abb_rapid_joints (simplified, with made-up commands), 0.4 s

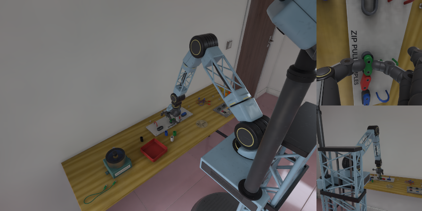R joints 9 49 4 112 -5 5 -2, 725 -66 35, 26 1 -97, 97 0 26, 12, tips 0 -20 158, 30 95 176, 0 15 160, -30 104 173. Torso joints 586. Base. Camera -171 717 1051, 65 -48 -59, -62 -79 -5
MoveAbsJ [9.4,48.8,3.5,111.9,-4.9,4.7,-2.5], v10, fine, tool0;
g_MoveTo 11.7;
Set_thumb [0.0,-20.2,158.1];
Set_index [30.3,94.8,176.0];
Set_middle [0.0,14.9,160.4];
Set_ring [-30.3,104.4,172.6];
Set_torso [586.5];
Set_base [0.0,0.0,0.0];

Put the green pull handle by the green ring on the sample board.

MoveAbsJ [8.4,48.9,2.6,111.9,-4.7,4.3,-2.1], v10, fine, tool0;
g_MoveTo 0.0;
Set_thumb [0.0,-13.6,155.1];
Set_index [30.3,95.4,176.0];
Set_middle [0.0,3.2,154.2];
Set_ring [-30.3,108.1,170.1];
